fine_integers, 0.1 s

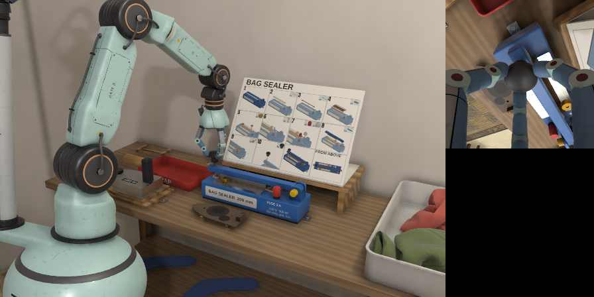R 390 -167 151, -1 1 -100, 33 -94 -1, 32, tips 0 -22 146, 22 13 146, -22 13 146. Base. Camera -847 -668 665, 87 33 -35, 35 -94 -1
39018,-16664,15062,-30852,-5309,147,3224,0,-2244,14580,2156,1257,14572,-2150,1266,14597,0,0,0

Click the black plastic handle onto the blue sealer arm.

39024,-16673,14972,-30859,-5302,122,1754,0,-799,13899,196,110,13564,-164,150,13598,17,2,5
